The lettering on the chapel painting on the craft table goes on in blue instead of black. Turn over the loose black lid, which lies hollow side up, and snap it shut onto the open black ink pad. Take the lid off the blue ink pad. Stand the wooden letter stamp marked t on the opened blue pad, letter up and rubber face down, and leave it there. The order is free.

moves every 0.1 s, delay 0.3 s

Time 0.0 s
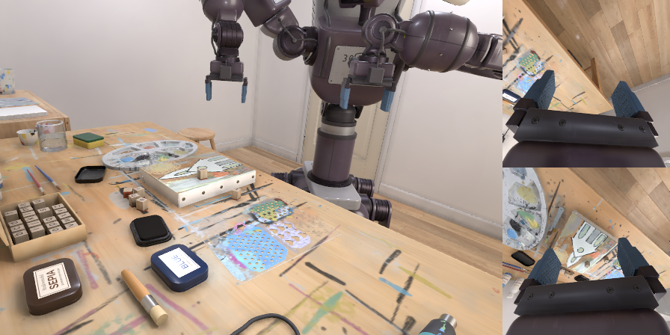C522 R481546498500600501600500498094e469431549 L573539456500600500600500497094e658503449

hold
R499500493500499499500e492507501 L499500498502498501500
R497499483500497498500e481518502 L497501494504495503500
R494499470500495497500e472528498 L494502489507490506500
R492498460501494496500 L493502486509487508500
R493498455501493495500 L493501484510486509500
R493498454500493495500 L492501484510485509500
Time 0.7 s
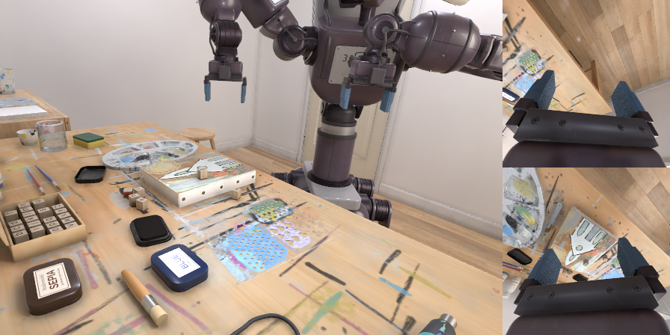C522 R479545490503600501600497502094e462437550 L571539453495600507600505507094e659505449

R492498454500493495500 L491501484510485509500
R492498454500492496500 L492501483510485509500
R493499453500492496500 L493501482510485509500
R493499453499493496500 L494501482510485509500
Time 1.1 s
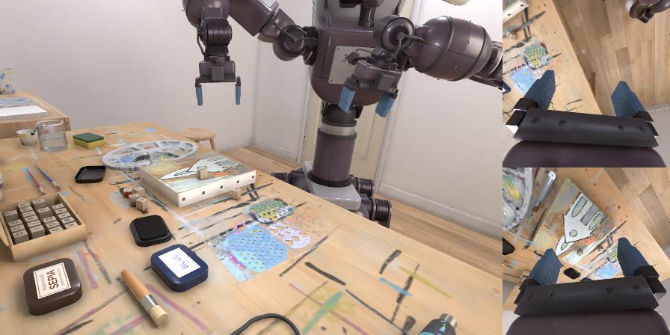C522 R476544471510599503599490512094e451453543 L568539447480596518595515528094e661510450

R493499453499493496500 L494500481510485509500
R494499454499492497500 L494499480510485509500
R496500453499492498500e500560462 L495499479510485509500
R496500453499492499500e508545457 L496499479509485510500
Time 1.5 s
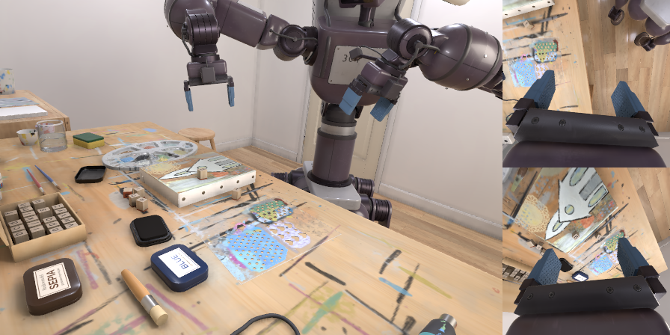C522 R474544455515599503596485521094e440481534 L566539440466591525586520547094e663516451

R496500453499492500500e513535455 L497499479509485510500
R497500453499492500500 L498498478509485510500
R497501453499492501500 L498498476509485509500
R498501452499492501500 L499497475509485510500
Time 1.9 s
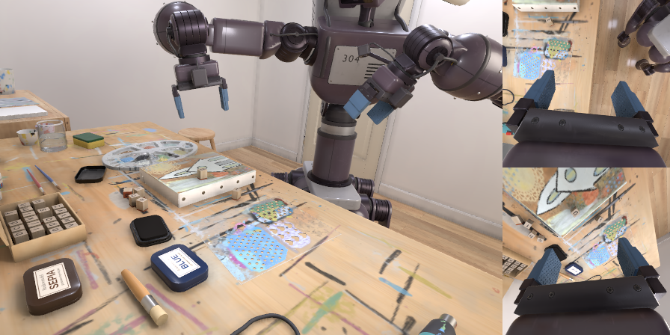C522 R472544436517598505593482532094e442502518 L564539432449581527571522567094e664521453

R498501452499492502500 L499496475509485510500
R499501453499492503500 L501496474509484510500
R500501457498493504500 L501496476508486509500
R500501464498494504500 L502497480506489508500
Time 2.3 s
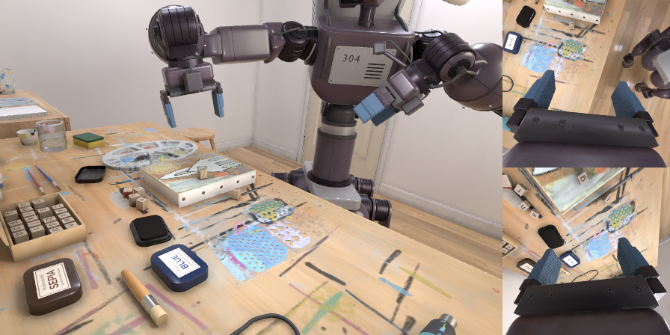C522 R471544417517598506589482542094e452510499 L563538422433570525552521583094e665526454

R499500477499496503500 L501498487504493505500
R499500489
hold
R499500500
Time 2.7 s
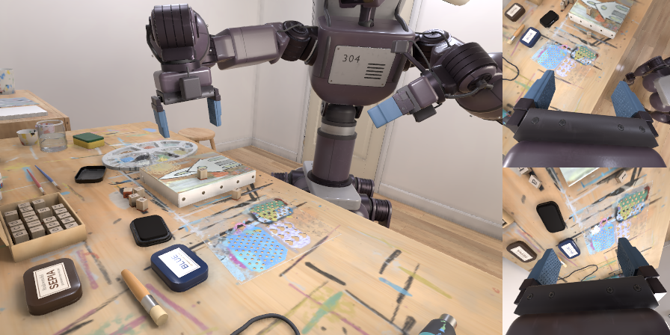C522 R471545402512599507585486550094e462511485 L564537413423560519536517592094e666529456

L500500500500499500500
hold
hold
hold
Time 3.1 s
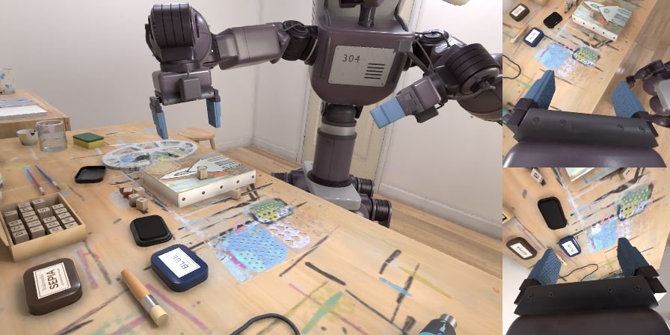C522 R471545402512599506585487550094e462511485 L564537413422560518535517592094e666530456

hold
R500504499 L500504500
R500513499501500500500e498515497 L500512499501500500500e500516497
R500524499e495529496 L500523499e499533493
R500533498502500500500e491540495 L499532498502500500500e500546490
R500533497e490540496 L499533497e500547489
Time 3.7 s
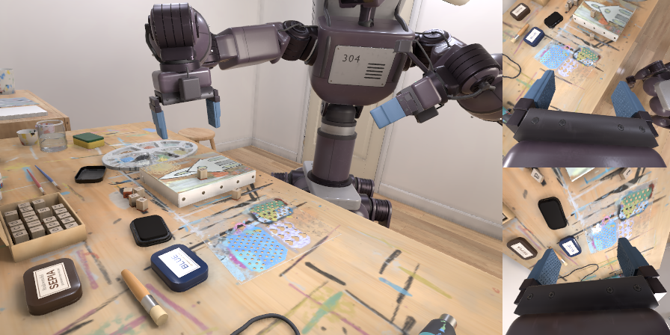C522 R471546402512599506585487550094e462512485 L564537413422560518535517592094e666531456

R500527501501500500500e490536497 L500526500500500500500e501543489
R499525502e490533498 L501524501e501540489
R500524500e490531497 L500523500501500500500e501538488
R500524499e490531497 L500524499e501538488
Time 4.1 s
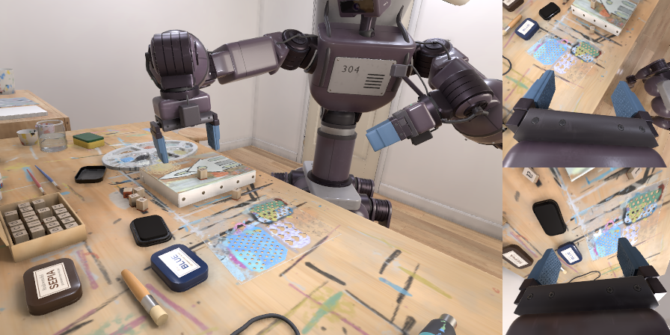C522 R471560402511599509585486550094e459528483 L564551413422560519535515593094e666550452

R500520500e490528497 L500520500e501536488
R500518501e491527498 L500518501e501534488
R500518501e491526498 L500518501e500535489
R500519500499500499500e491526498 L500519500499501500500e499535489
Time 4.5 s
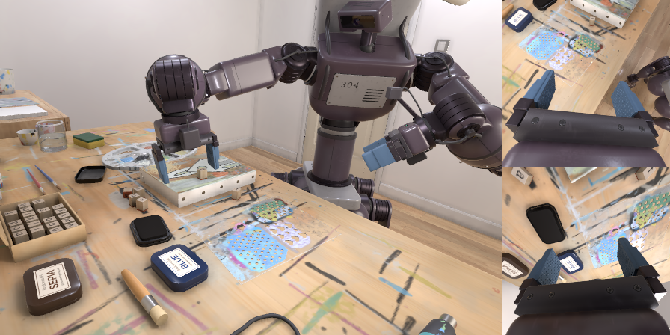C522 R471569402511599509585486550094e455541482 L564560412422560520535514593094e667565447

R500517500e492525499 L500518501e498535490
R500514500499500500500e493523499 L500514501498500500500e497532490
R500509500499500500500e493520498 L500509501e496529489
R500502500498500500500e495513499 L500503500498500500500e496520491
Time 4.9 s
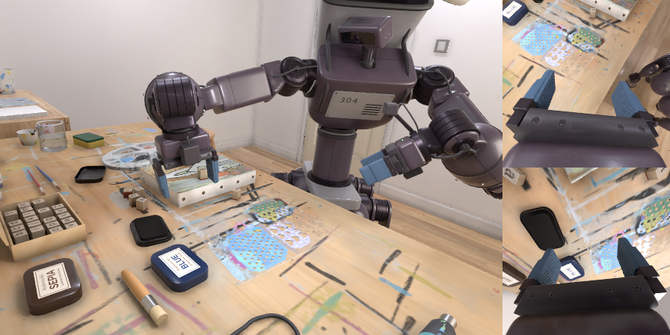C522 R471577402512599508585486550094e451551481 L564569413423560520535515592094e666579443

R500498500 L500499500
hold
hold
hold
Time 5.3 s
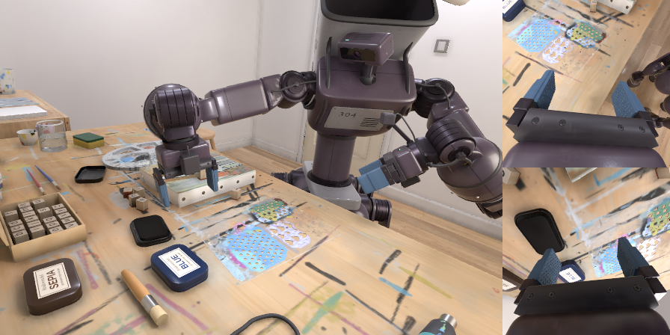C522 R471579402512599506585487550094e449556481 L564570413423561518535517592094e664587439

hold
R499500488501497500500e505493487
R499501473502493501500e512487474
R499503458502491502500e521488461
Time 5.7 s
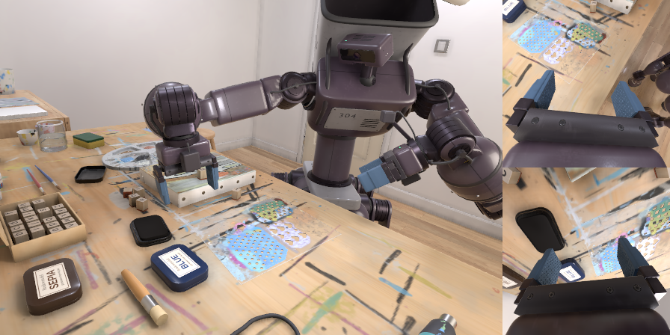C522 R471579402512599506585487550094e449556481 L564571413423561518535517592094e665587439

R500504452501490503500e529494455
R502503448498490505500e532492454
R506505445495491506500e534490456
R507504450493493507500
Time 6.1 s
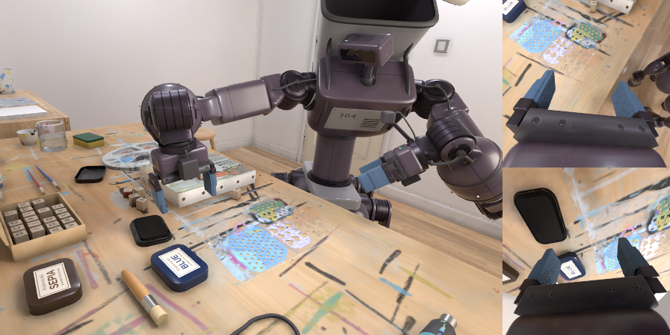C522 R470579390510599509581487558094e456552467 L564570413423561518535517592094e664587439

R507503458493495506500
R504502475495497504500
R502502489 L500500500
hold
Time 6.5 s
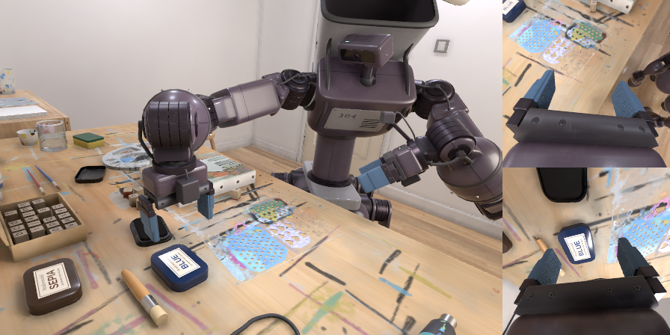C522 R472581368501600503574497568094e469549452 L564570413423561518535517592094e665587439

hold
hold
R500501499
hold
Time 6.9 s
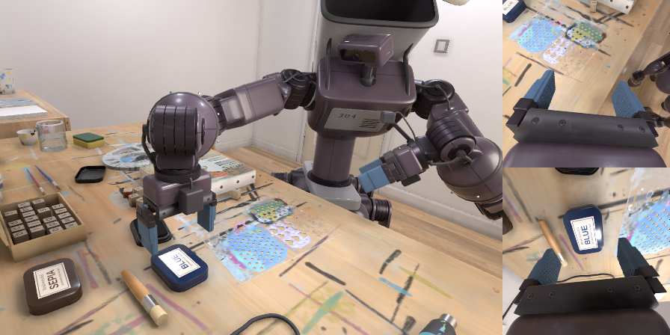C522 R473581366499600501573500568094e471549450 L564570413423561518535517592094e665587439

R500507500
R498515501500499500500
R498522501
R498524500
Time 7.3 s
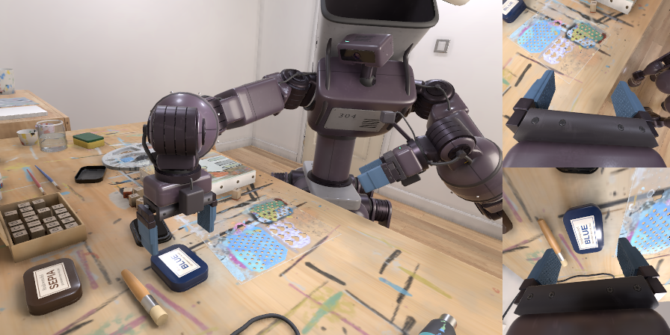C522 R473582365499600501573500568094e471549450 L564570413423561518535517592094e664587439

R500523500
R500521500
R500518500
R500514500
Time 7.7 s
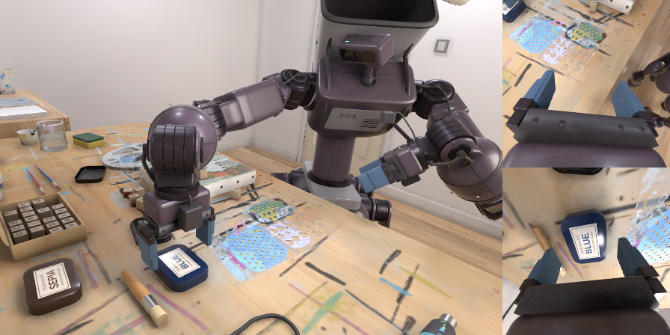C522 R472592366499600501572500569094e471554451 L564570413423561518535517592094e665587439

R500509500
hold
hold
hold
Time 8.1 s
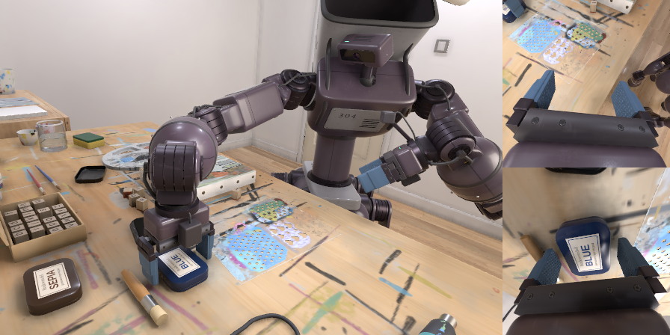C522 R472596366499600501572500569094e471556452 L564570413423561518535517592094e665587439

R500499501
R500498501500499501466
hold
hold
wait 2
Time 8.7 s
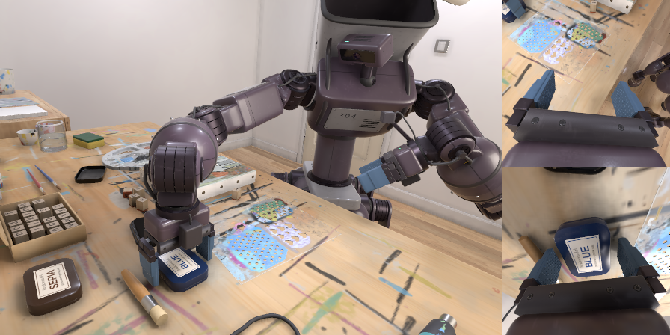C522 R472596366498600501572500570094e471556452 L564570413423561518535517592094e665587439

hold
hold
hold
R500498500 L500500498500500501500
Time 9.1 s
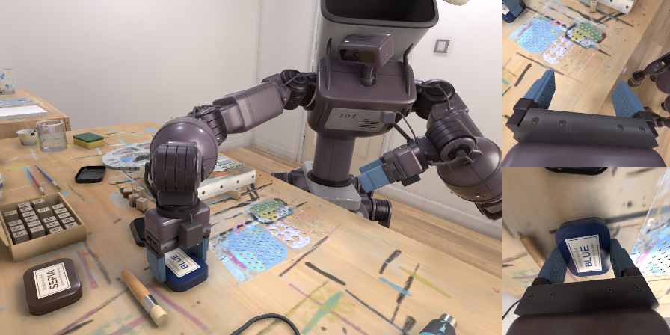C522 R472596366498600501572500570070e471556452 L564570413423561518535517592094e665587439

R500489500 L501502489502498503500
R501477500 L501504477505497506500
R503465500 L501506465508496509500
R507460501500499499500 L501507456510495511500
R522464503500495497500 L500508452511495512500
R537473505499491496500e499493499 L500507451511495512500
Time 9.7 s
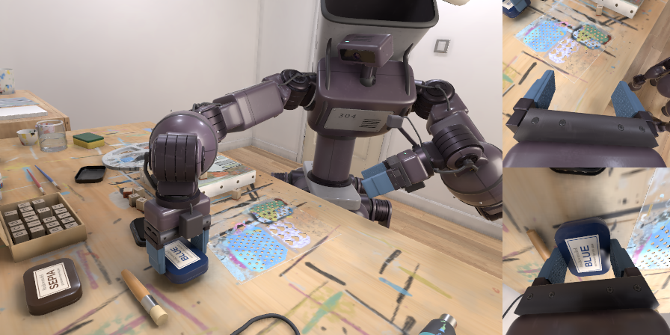C522 R473588366498600501572501570070e471553451 L564571405418554519531514594094e663589440

R550485506499488496500e501500499 L498506451510495512500
R554493506498487495500 L498505451510494511500
R558498506498486494500 L498504458508495510500
R557498507498486494500 L498503467506496508500
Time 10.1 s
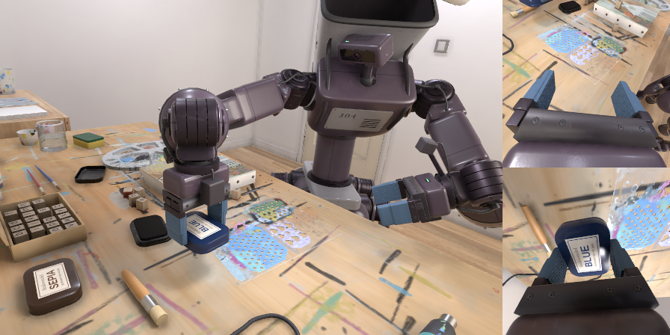C522 R485576367502600500564499577070e470550451 L564574386409536520523504597094e656589439

R558497507499486494500 L498500482503498505500
R557497507498486495500 L499500493
R558498507498486494500
R557497507498486494500 L500500500
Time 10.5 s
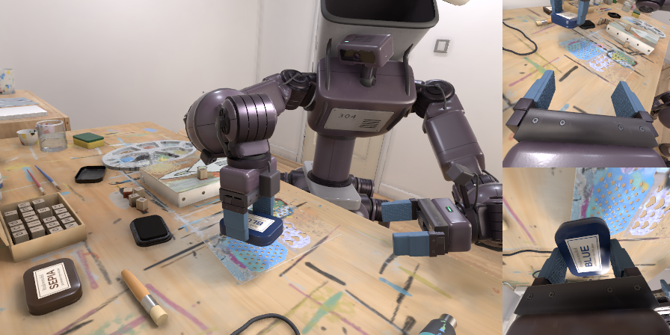C522 R511575370511599498546496589070e474554449 L564576372405524518518497598094e648586437

R557497507498486494500e520505488
R555497507498487495500
R548497507498489496500
R537499505499491496500
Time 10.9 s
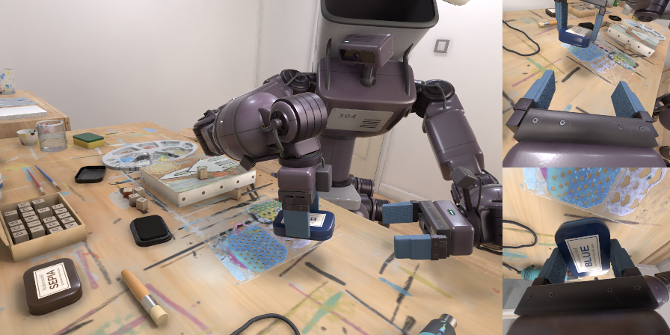C522 R531575373518598498530496595070e481557444 L563576372405524518518497598094e648585437

R521500502
R508499501500498499500
hold
hold
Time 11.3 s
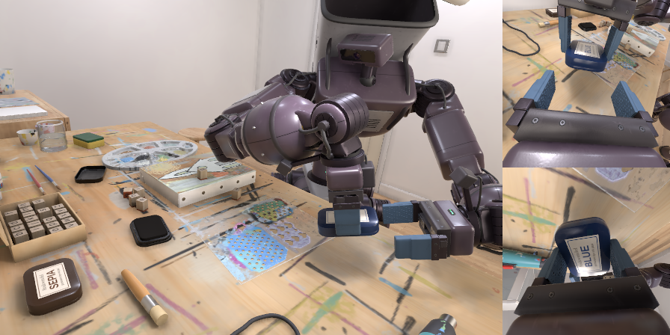C522 R547574375523597499518497598070e488559441 L564576372405524518518497598094e648585437

hold
hold
hold
L494501501
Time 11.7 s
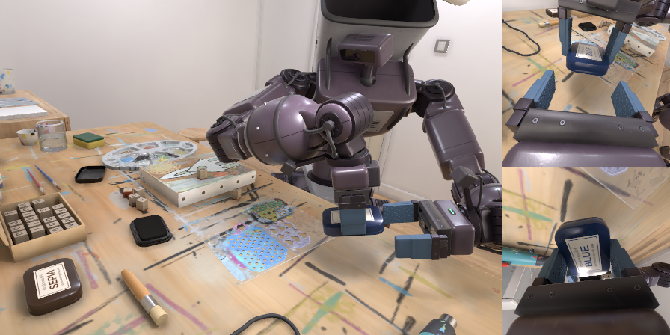C522 R547574375523597499517497598070e488559441 L564576372405524518518497598094e648585437

L487503502500499500500
L481505503500499501500
L480505503
L479505503
L480504503
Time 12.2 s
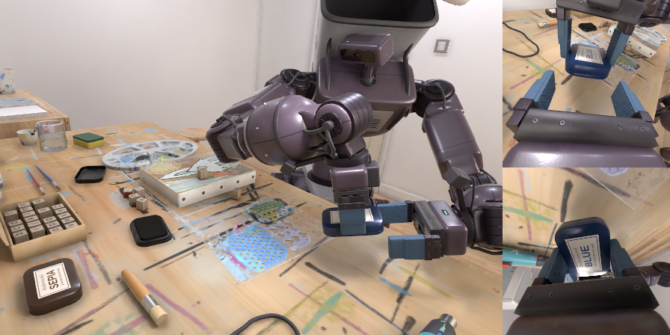C522 R547574375523597499517497598070e488559441 L559577372404523517517497599094e646586437

L484504502500499500500
L488503502
L493502501
R500500500
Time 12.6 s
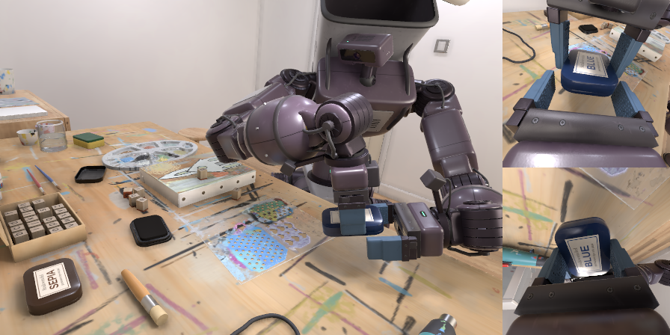C522 R547574375523597499517497598070e488559441 L551579374404523516516498599094e640586438

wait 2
L500500501500500500466
hold
L500500500
hold
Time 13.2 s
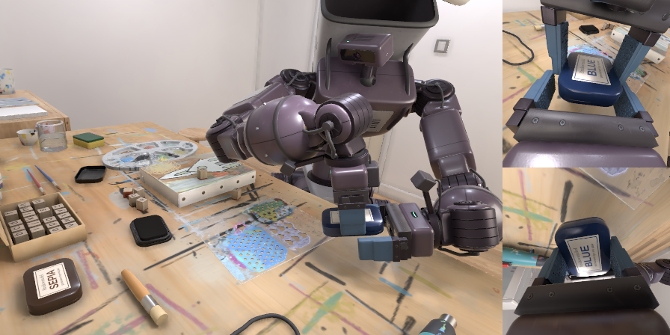C522 R547574375523597499517497598070e488559441 L550579374404523516516498599094e639586438

hold
hold
hold
hold
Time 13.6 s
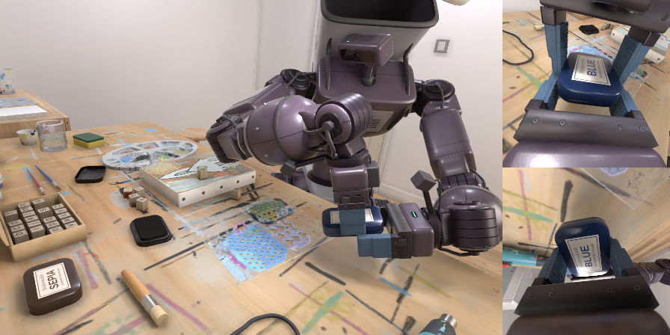C522 R547574375523597499517497598070e488559441 L550579374404523516516498599071e639586438

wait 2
R500499500
R499496500e497493500
R497489500e494485499
R495480500e493481499
R485479501500500502500e489478501
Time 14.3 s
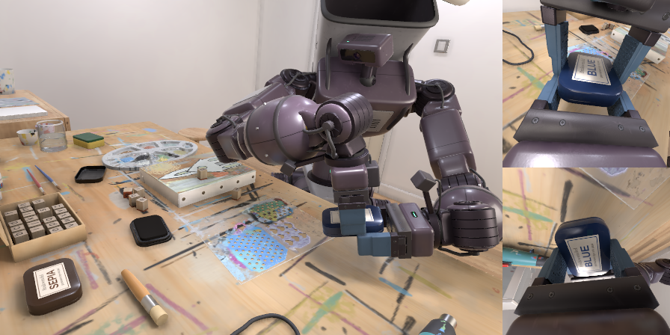C522 R547573375523597499517497598070e488558441 L550579374404523516516498599070e639586438

R471485501500500506500e483475506
R455493501501500510500e478478510
R447501502501500513500e476479513
R447512501501500513500e476483515
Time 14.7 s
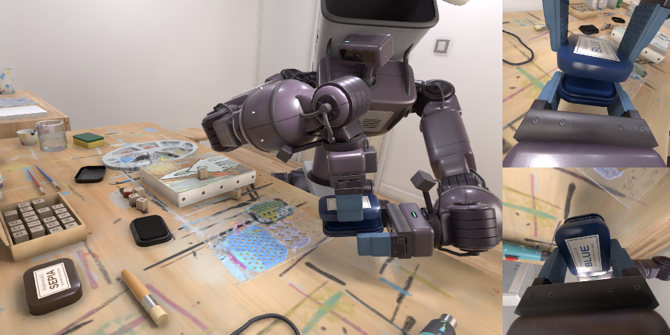C522 R541566375520598499517498598070e483550441 L550579374404523516516498599070e639586438

R452521501501500512500e479490515
R466530502500500509500
R482540500500500505500
R494545500
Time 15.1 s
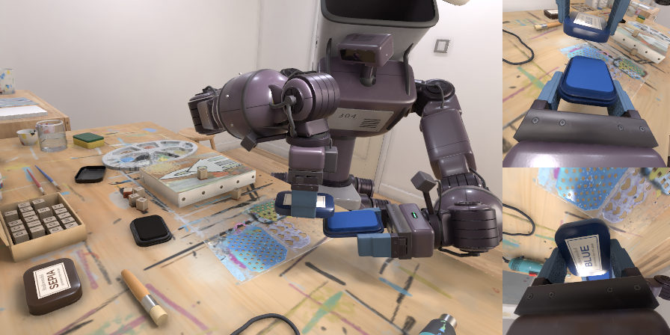C522 R519571376501600500517499598070e474543447 L550579374404523516516498599070e639585438

R500545500
R501540500
R500533500
R500524500
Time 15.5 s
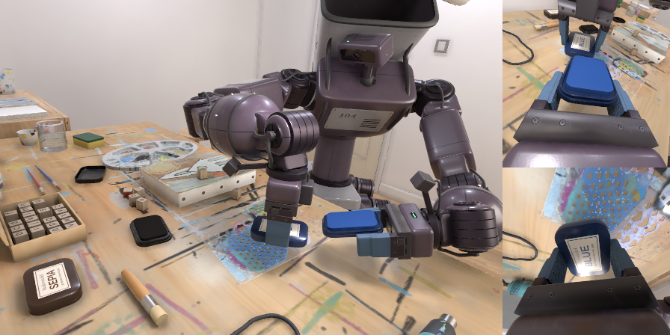C522 R516589376499600500517500598070e472549450 L550579374404523516516498599070e639586438

R500516500
R500509500
R500504500
hold
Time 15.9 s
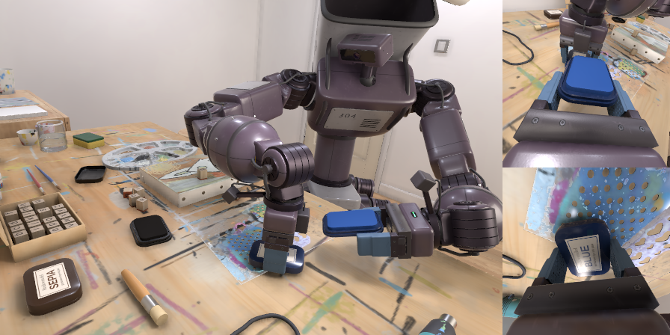C522 R516597376499600500518500598070e472554450 L550579374404523516516498599070e639586438

hold
hold
R500500500500500500500
hold
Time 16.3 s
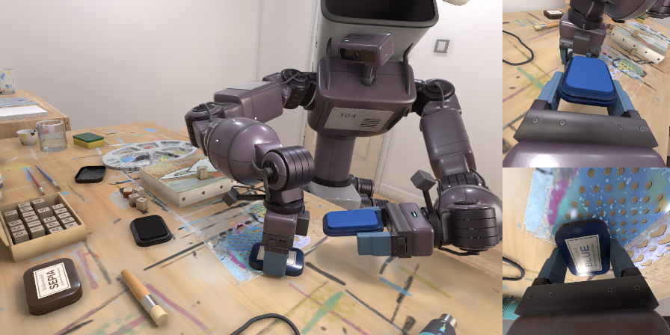C522 R516597376498600500517500598070e472554450 L550579374404523516516498599070e639586438

hold
hold
R500501500500500500524
hold
hold
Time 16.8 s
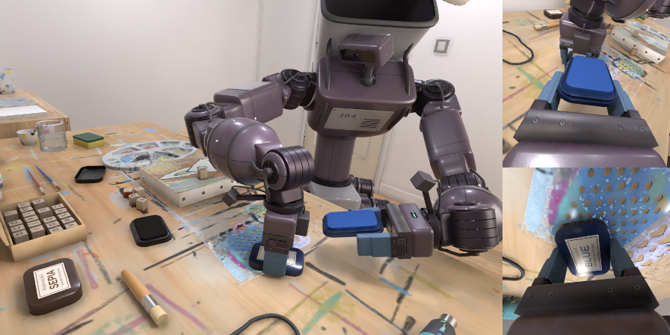C522 R516597376498600500517500598070e472554450 L550579374404523516516498599070e639586438

hold
hold
hold
R500499500
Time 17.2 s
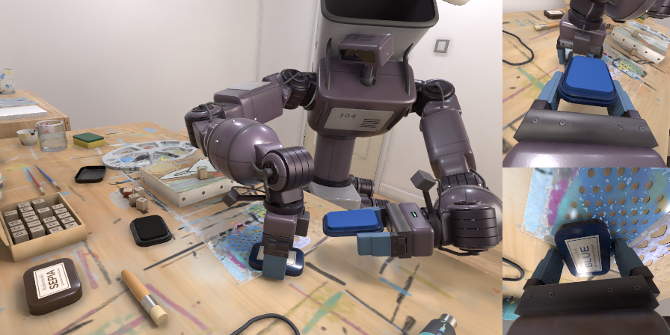C522 R516598376498600500517500598094e472554450 L550579374404523516516498599070e639586438

R500493500
R500483500
R500471500
R501462501
R500458500
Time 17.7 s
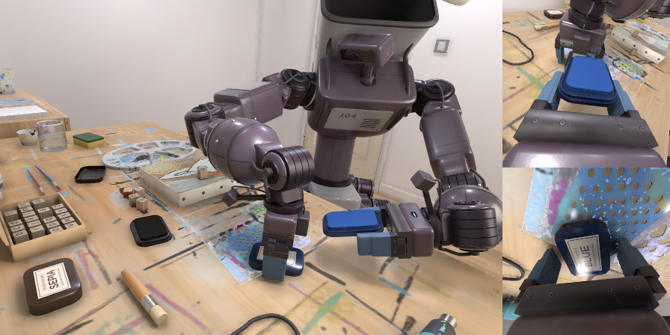C522 R516596376498600500517500598094e472553450 L550579374404523516516498599070e639586438

R501456500
R508459500500500497500
R519462500500500494500
R534472500500500490500e511493491
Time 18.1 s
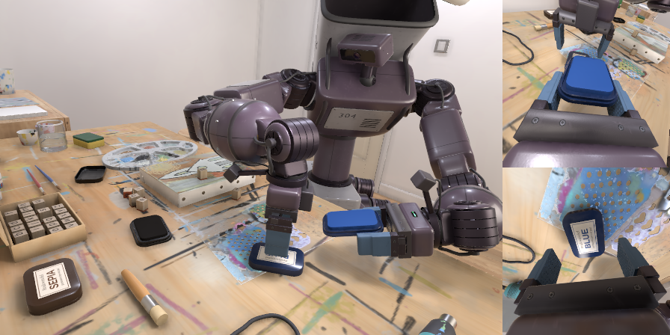C522 R516579376498600500517500598094e472547449 L550579374404523516516498599070e639586438

R546483500500500486500e514500489
R548491500500500485500e514506491
R539495500500500487500
R524496500499500492500
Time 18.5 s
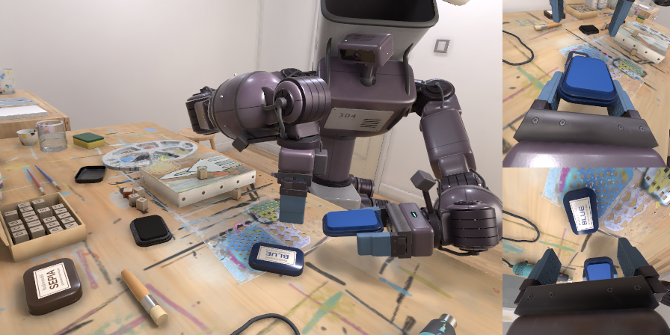C522 R525567376508600500518499598094e476544445 L550579374404523516516498599070e639585438

hold
hold
hold
R500500500
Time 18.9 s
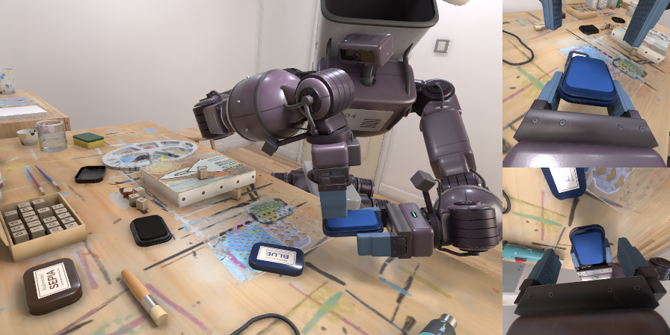C522 R539565376523597499517497598094e480546443 L550579374404523516516498599070e639585438

R501501500
R502506500
R503511500
R504516500
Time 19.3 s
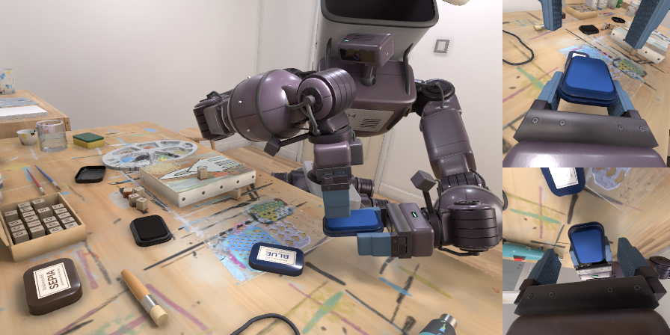C522 R539565376523597499517497598094e480546443 L550579374404523516516498599070e639585438

R504518500501500501500
R505519500
R504518500
R504515500
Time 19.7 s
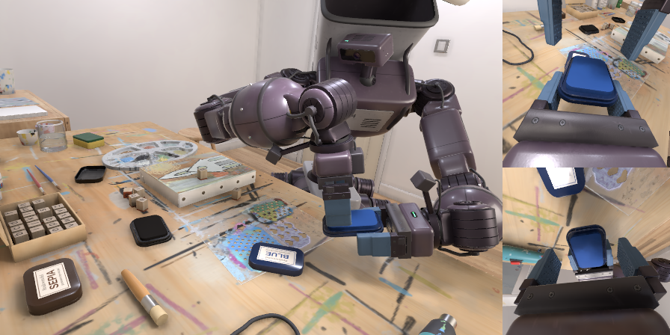C522 R540571376523597499517497598094e480549443 L550579374404523516516498599070e639585438

R503511500
hold
hold
R499500500500501500466
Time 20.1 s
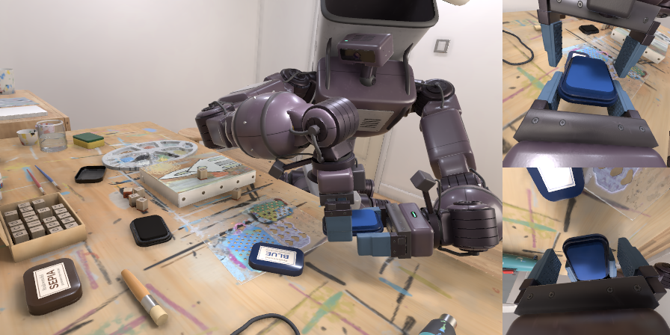C522 R542577376522597500517496598094e481552443 L550579374404523516516498599070e639585438

hold
hold
hold
hold
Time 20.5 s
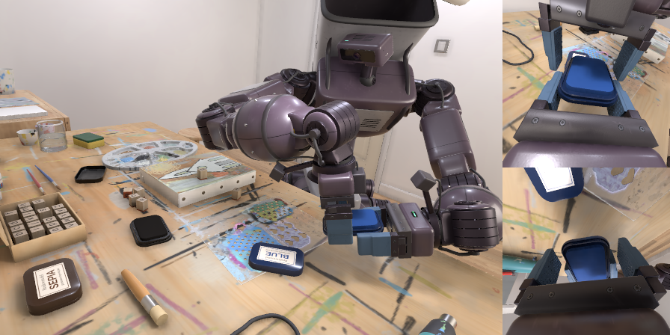C522 R542577376522597500518496598087e481552443 L550579374404523516516498599070e639585438

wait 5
L500500500500500500524
hold
hold
hold
hold
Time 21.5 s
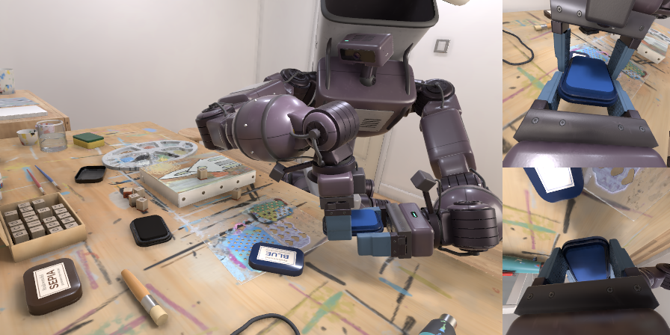C522 R542577376522597500518496598070e481552443 L550579374404523516516498599070e639585438

hold
R498499501 L503500500
R492498502 L510498499
R483498502 L519496497
